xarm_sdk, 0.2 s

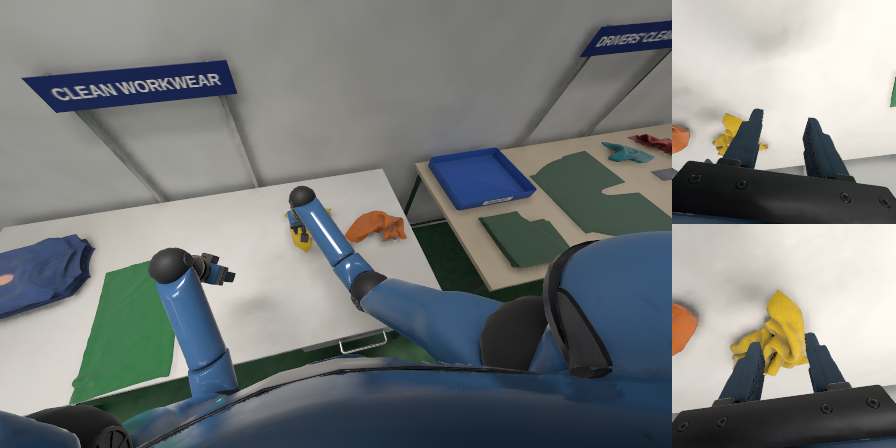R 609 3 1018, 21 8 -97, -11 99 5, 46. L 445 259 1085, 29 -8 -95, 42 91 5, 46. Base. Head -12 55. Camera 101 -15 1751, 56 -12 -82, -21 -98 0
right.set_servo_cartesian([608.8, 2.5, 1017.8, 176.9, 12.8, -174.3])
right.set_gripper_position(419)
left.set_servo_cartesian([444.6, 259.4, 1085.2, 176.7, 17.3, 154.4])
left.set_gripper_position(417)
base.move(0.0, 0.0, 0.0)
head.move(-12.1, 55.0)

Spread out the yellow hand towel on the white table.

right.set_servo_cartesian([619.4, 4.5, 1021.4, 176.2, 14.0, -179.5])
left.set_servo_cartesian([450.1, 261.3, 1090.8, 177.5, 18.5, 158.6])
